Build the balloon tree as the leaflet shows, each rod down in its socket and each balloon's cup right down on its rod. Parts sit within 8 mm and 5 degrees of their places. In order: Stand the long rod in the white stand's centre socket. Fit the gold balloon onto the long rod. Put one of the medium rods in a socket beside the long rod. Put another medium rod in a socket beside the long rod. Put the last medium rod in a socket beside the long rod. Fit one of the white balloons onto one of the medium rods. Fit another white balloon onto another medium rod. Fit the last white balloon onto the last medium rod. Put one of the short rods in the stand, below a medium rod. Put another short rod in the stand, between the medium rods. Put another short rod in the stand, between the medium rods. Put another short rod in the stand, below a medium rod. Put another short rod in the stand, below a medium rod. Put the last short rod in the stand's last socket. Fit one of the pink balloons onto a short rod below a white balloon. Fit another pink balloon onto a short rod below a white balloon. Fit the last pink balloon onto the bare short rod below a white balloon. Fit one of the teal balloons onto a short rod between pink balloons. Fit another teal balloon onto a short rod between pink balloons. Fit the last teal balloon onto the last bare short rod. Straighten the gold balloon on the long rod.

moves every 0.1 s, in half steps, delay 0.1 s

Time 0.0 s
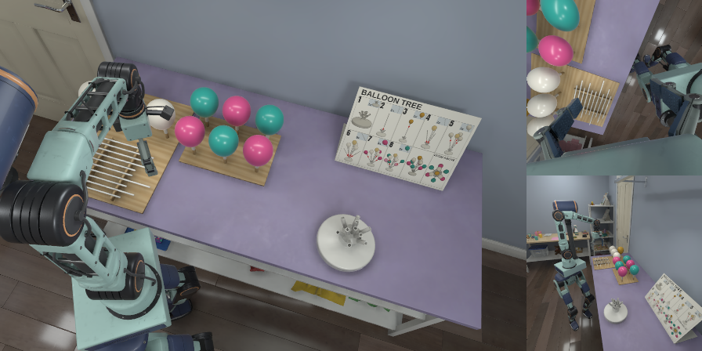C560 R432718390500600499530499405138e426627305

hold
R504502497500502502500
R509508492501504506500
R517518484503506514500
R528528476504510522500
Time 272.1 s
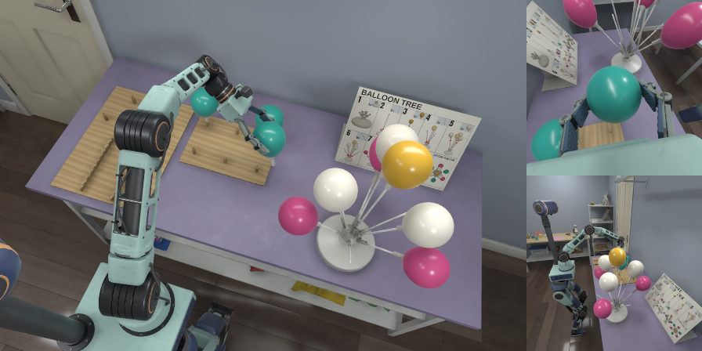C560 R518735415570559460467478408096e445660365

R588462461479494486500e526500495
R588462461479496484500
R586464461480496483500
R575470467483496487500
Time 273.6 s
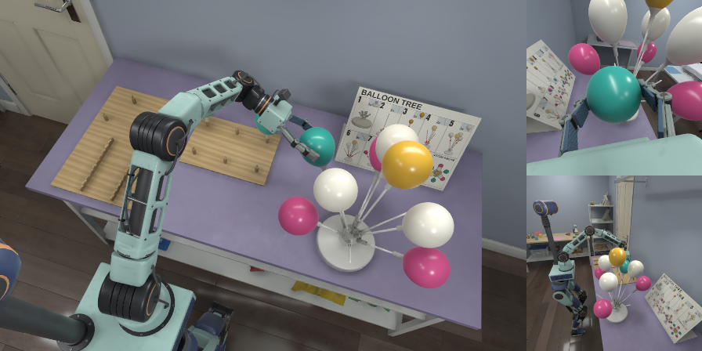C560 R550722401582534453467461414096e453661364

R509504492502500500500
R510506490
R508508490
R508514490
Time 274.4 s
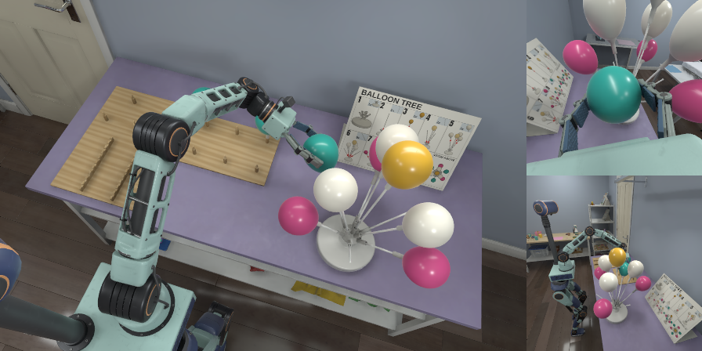C560 R553725398581534453466462414096e454662364

hold
hold
hold
hold
R505508493
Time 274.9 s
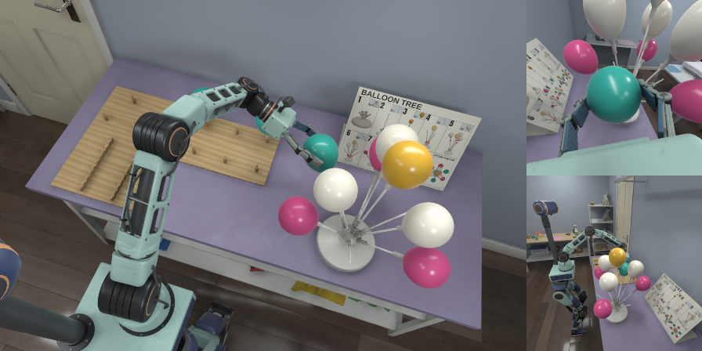C560 R553725398581534453466462414096e454662364

R508518488
R510520488
R508516490
R507510493
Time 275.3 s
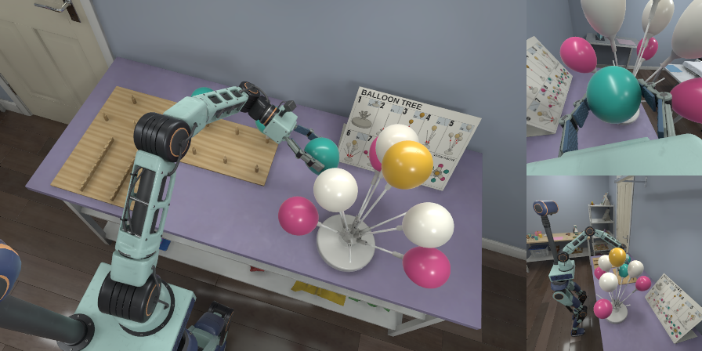C560 R554728396581534453466462414096e455662365

hold
R502502498
hold
R502502498500500500522
hold
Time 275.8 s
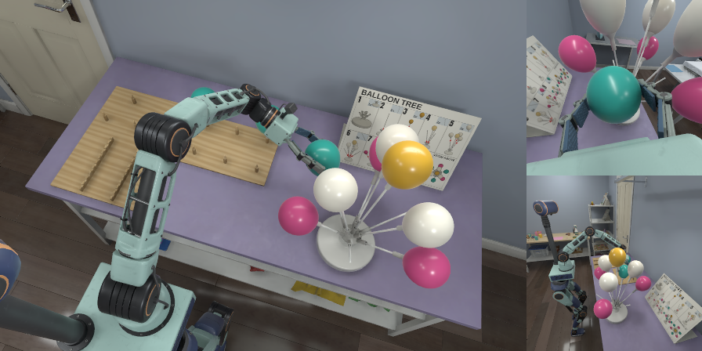C560 R555729395581534453466462414096e455662365

hold
hold
hold
hold
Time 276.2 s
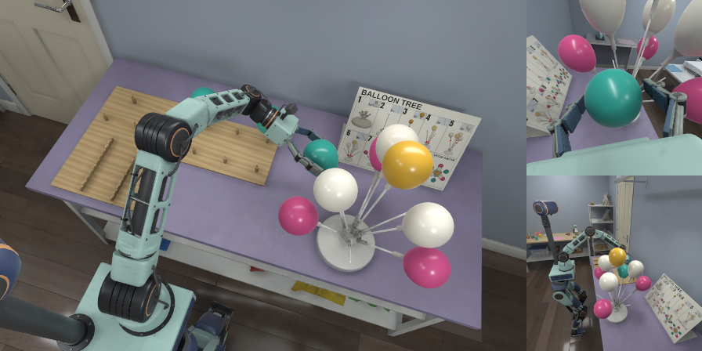C560 R555729395581534453466462414118e455662365

R498500500
R489496506
R476490515
R463484521
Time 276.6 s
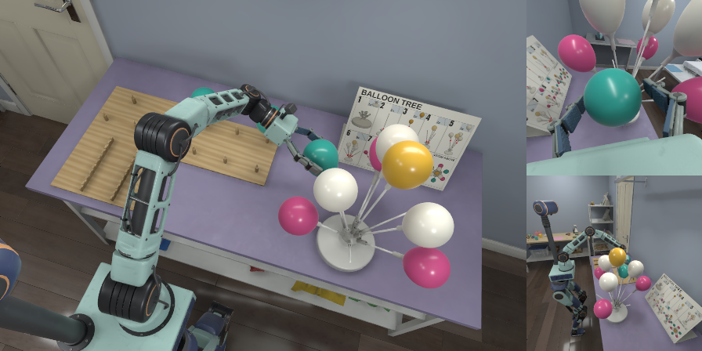C560 R554729395581534453466462414118e454662365

R456482525
R452482528500498500500
R448484535502498502500
R440492550507494505500
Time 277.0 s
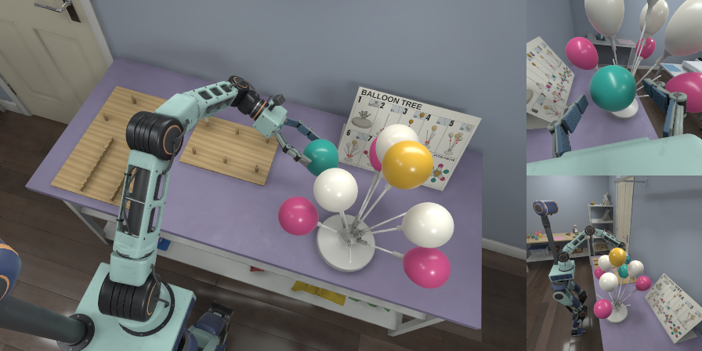C560 R545725401582534454467462414118e450661365

R432504568512490508500e482498501
R432518580514484511500
R435528588517482515500
R440536589520480517500
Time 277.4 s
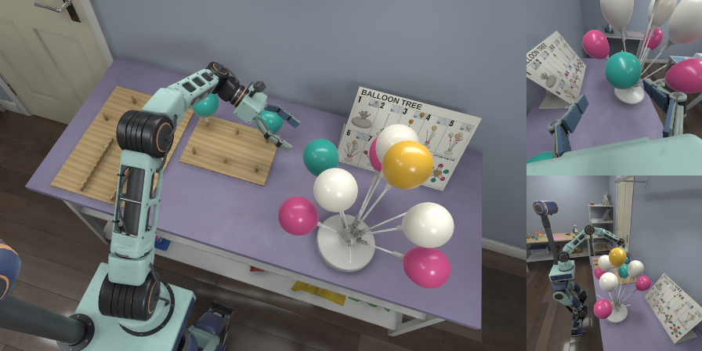C560 R531726415583542463476468409118e446660365

R441542593522480518500
R444546590522480518500
R448550589522478518500
R454560586522478520500
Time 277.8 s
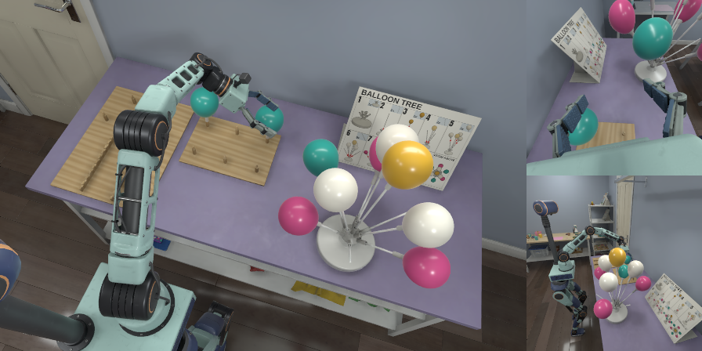C560 R518735435580557482492480402118e443663367

R461564581520480519500
R469562569518484517500
R476554554515486513500
R486538535510490510500
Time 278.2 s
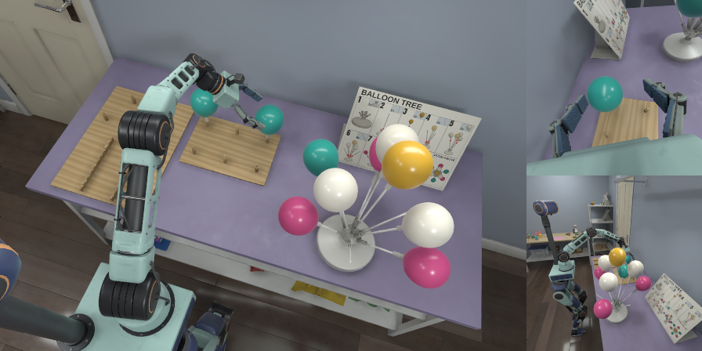C560 R509748452573569502508494400118e444667370

R494524520505494507500
R498510509503496504500
R498502502
hold
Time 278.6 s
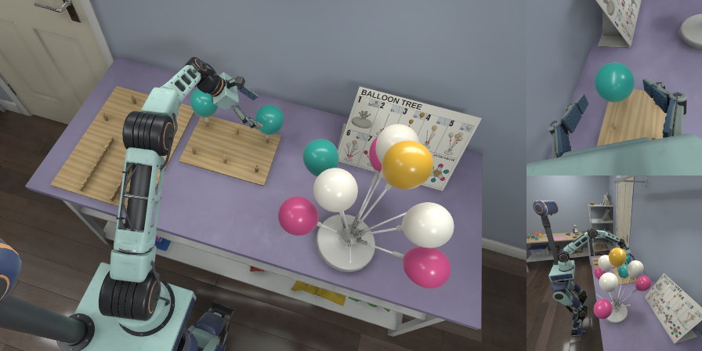C560 R507754457569572509513500401118e445669372

hold
hold
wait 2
R514514499
R527528501
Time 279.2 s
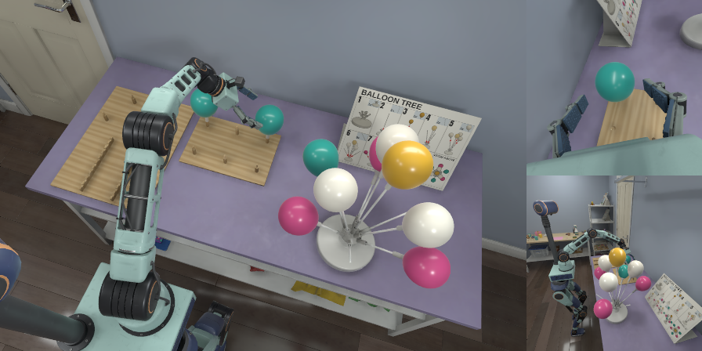C560 R507754458569572509513500401118e445669371

R542542504
R548550507e533534514
R544548506e531534512
R538538505500498500500
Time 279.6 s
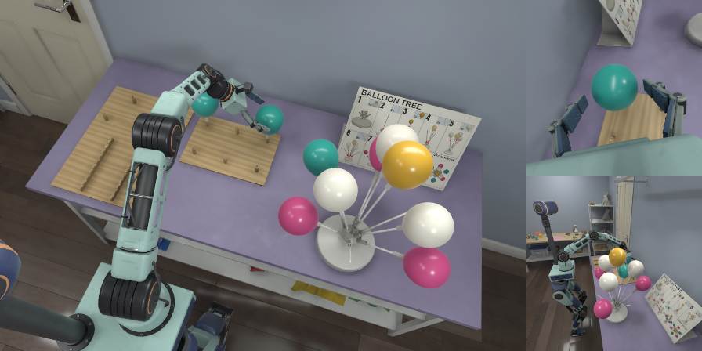C560 R515762458569572509513500401118e449675374

R521522502
R508508500
R502502500
hold
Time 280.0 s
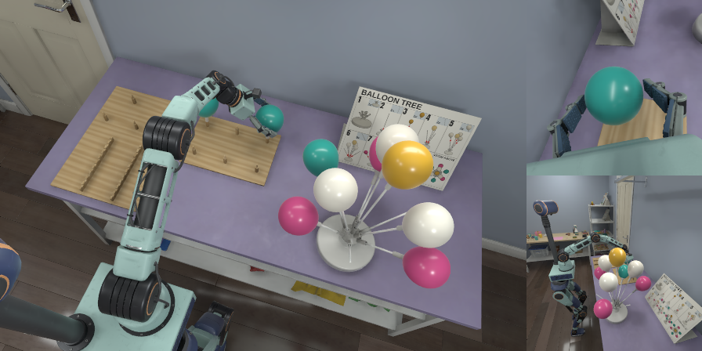C560 R520768459569572509514499401118e453679376

hold
R500498500500500500475
hold
hold
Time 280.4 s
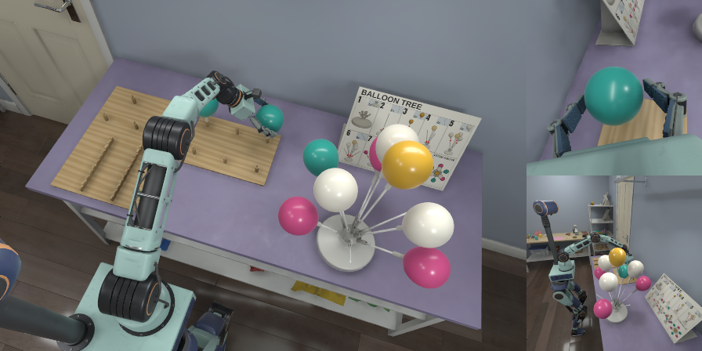C560 R520768459569572509514499401117e453679376

hold
hold
hold
R500500500
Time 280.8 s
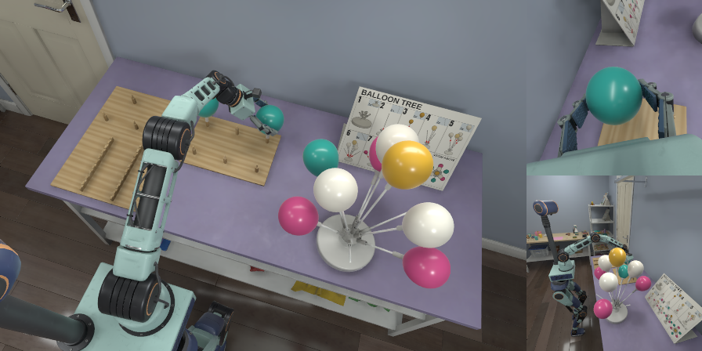C560 R520768459569572509514499401098e453679376

R500488500
R500472500500500500494
R500454500
R500442500
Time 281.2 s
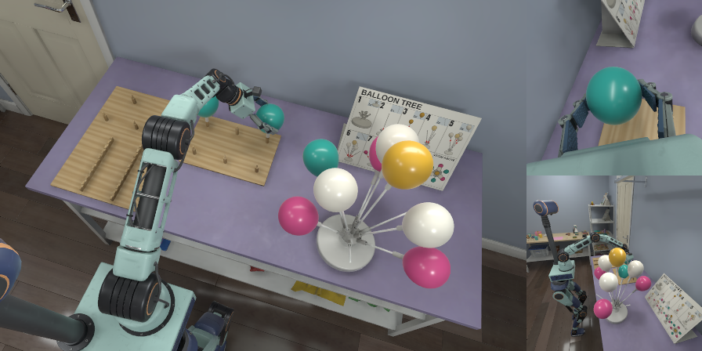C560 R520765459569572509514499401097e452677375

R504424499
R508408498
R516396499500498502500
R522394496
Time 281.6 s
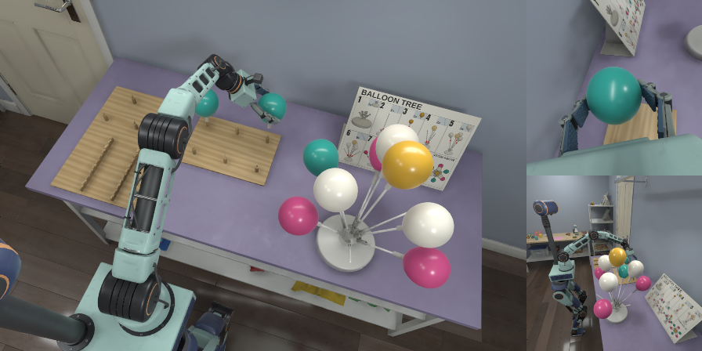C560 R521749459569572510514500401096e453670371

R529390492502496502500
R535392489503494504500
R540396486503494504500
R548398483503494504500
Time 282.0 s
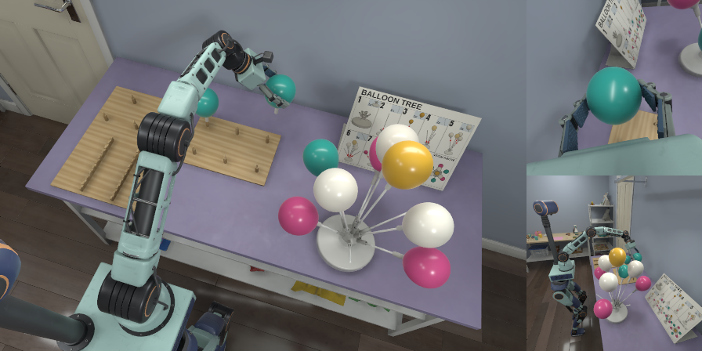C560 R527725457567574513518501402096e456662364

R548406476503494506500
R551410470502492508500
R548424466502492508500
R540444466502494508500
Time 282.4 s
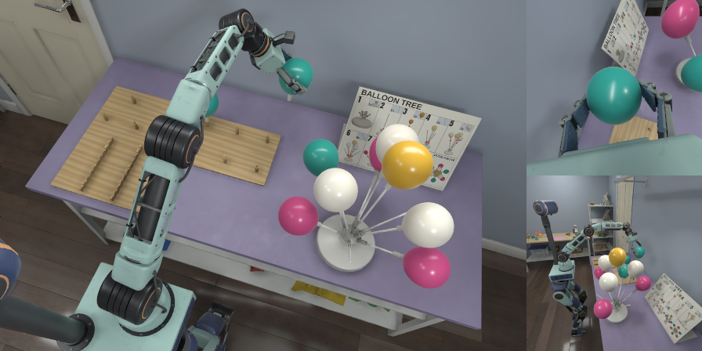C560 R537704452562576517523504403096e462658358

R527462472503496506500
R517480480
R508492490500500500500
hold
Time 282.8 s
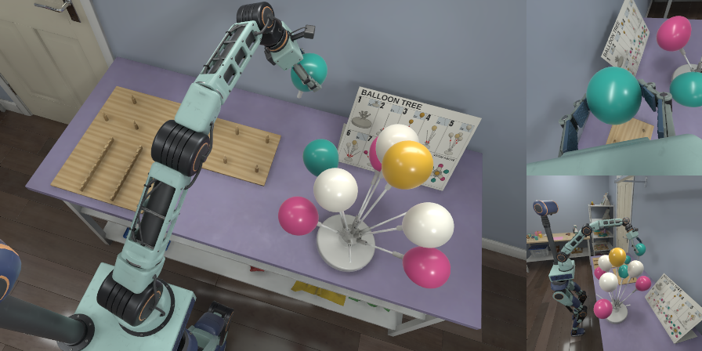C560 R544695446558579521526507404096e466654353

hold
hold
hold
hold
B500497500
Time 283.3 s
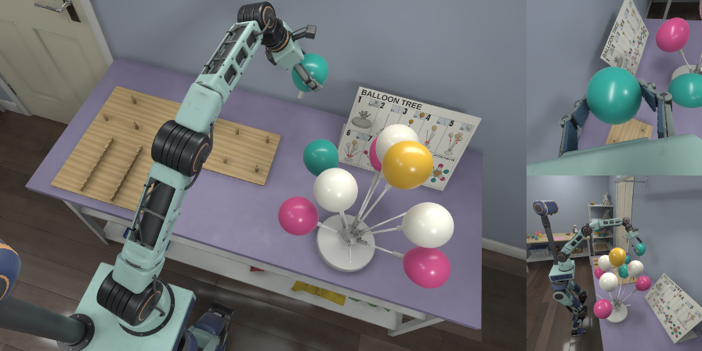C560 R544695446558579521526506404096e466654353

B500492500
B500488500
R502500500 B500485500
B500481500
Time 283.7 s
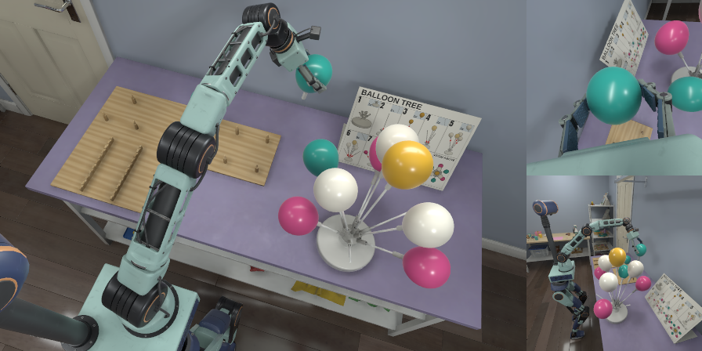C560 R548695445558579520526506404096e469654352

B500478500
B500474500
B500472499
B500470499
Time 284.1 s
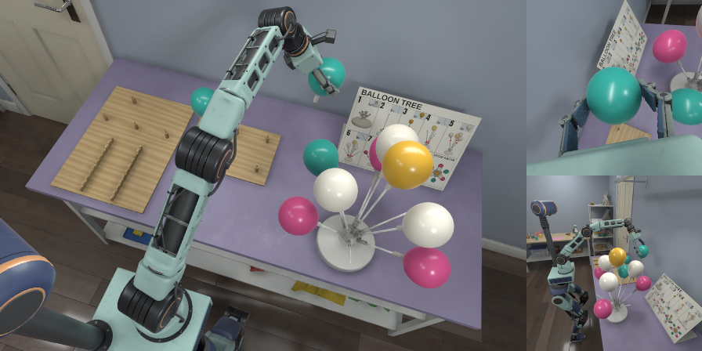C560 R557695442558579520526506404096e478654349

B500468500
B500466500
B500464500
B500463500
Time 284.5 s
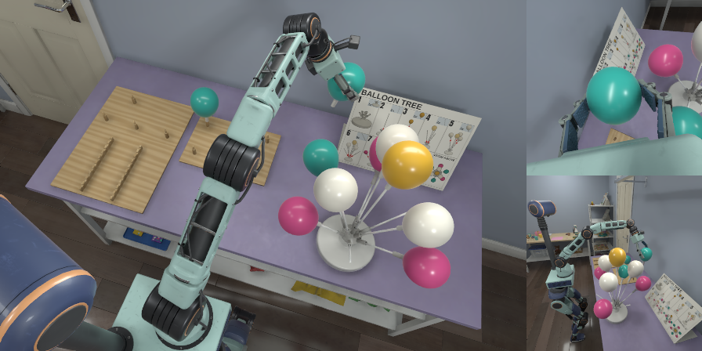C560 R570695438558579520525506403096e492654345

B500463499
B500462499
B500462500
B500462500
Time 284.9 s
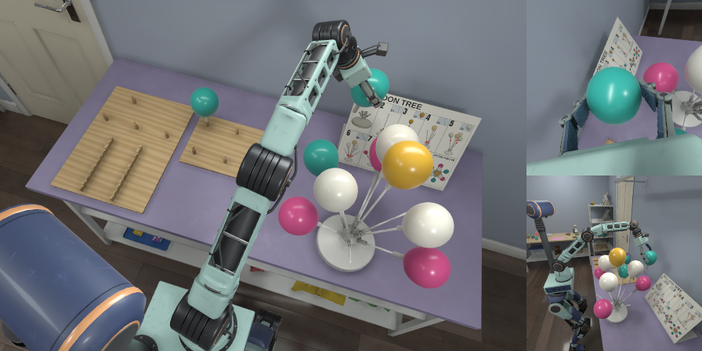C560 R588695432558579520525506403096e507654340

B500463500
B500464500
B500467500
B500469499
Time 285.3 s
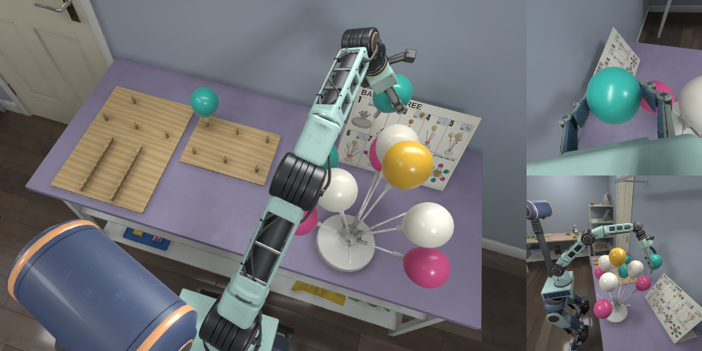C560 R603695428558579520525506403096e523654335

B500471499
B500473500
B500476500
B500480500
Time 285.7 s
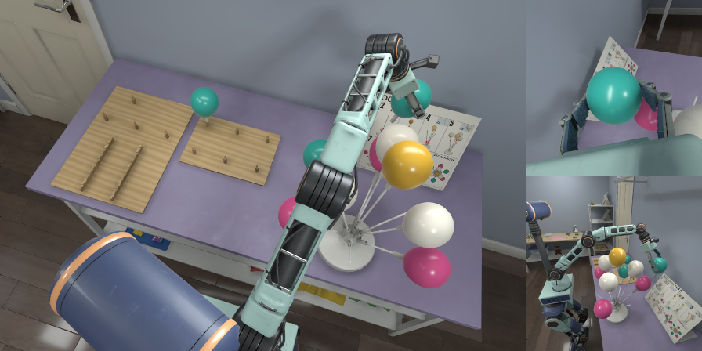C560 R615695424558579520525506403096e536654332

B500483500
B500487500
B500491500
B500495500
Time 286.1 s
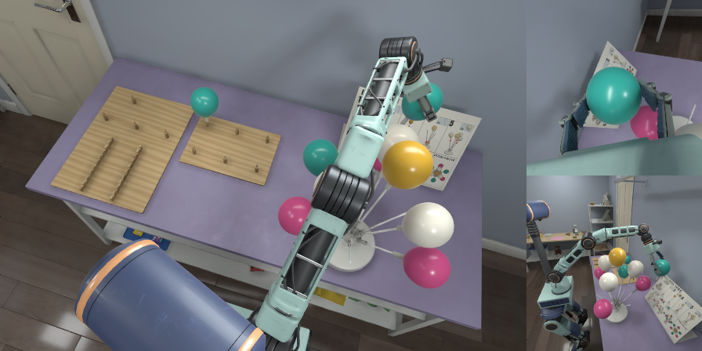C560 R622695422558579520525506403096e543654329

hold
hold
R506496489500500502500
R517494474499498506500
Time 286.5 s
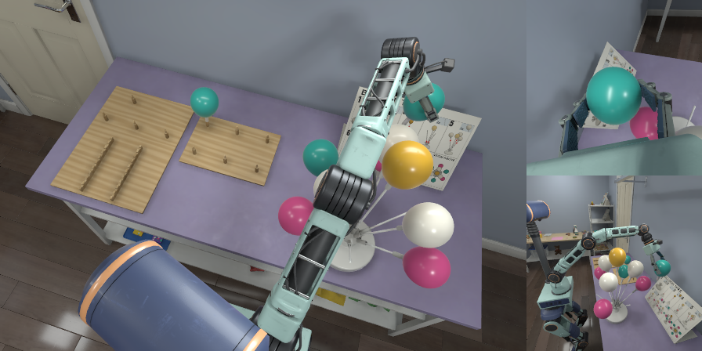C560 R622695421558579520525506403096e544654329

R529490452500496512500
R540488433499494518500
R543494414500494522500
R541508407499494525500
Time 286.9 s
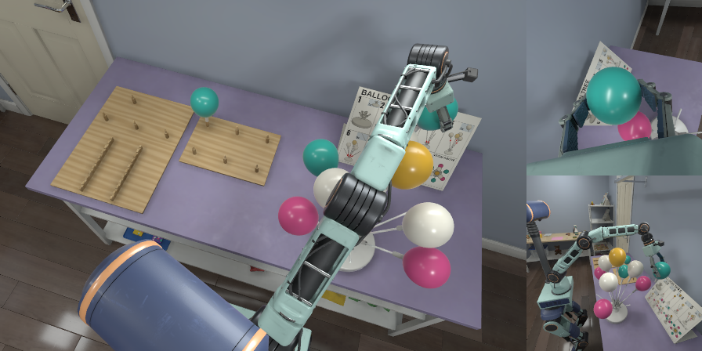C560 R629693410549584522528509404096e548651322

R534526404497492527500
R530542404495492529500
R525556410493494528500
R522564414493494526500
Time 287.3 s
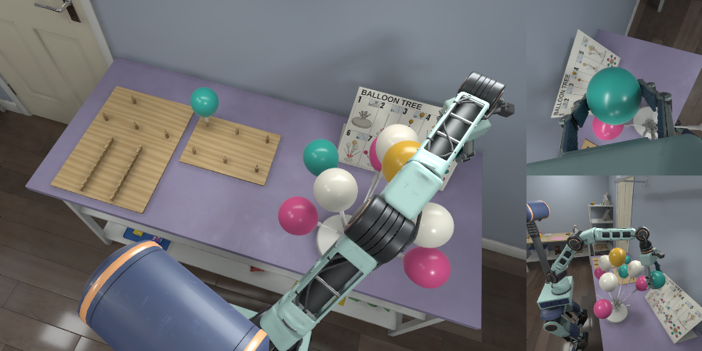C560 R637699389530593522530513406096e556647309

R519570419495494525500
R520572423495494525500
R518566433496494521500
R514554446497496517500
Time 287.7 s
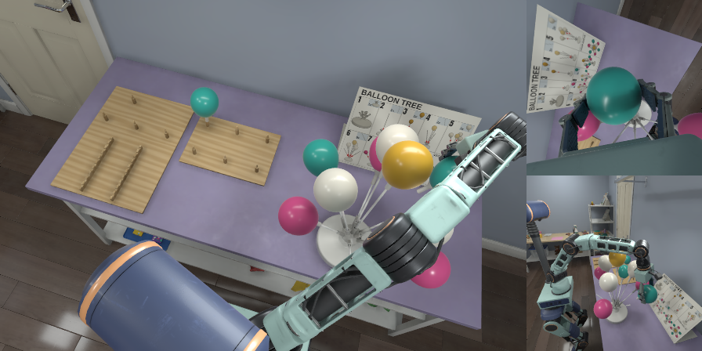C560 R641715371511597520532515407096e564649302

R507534464498498511500
R504522479497498507500
R502510491
hold
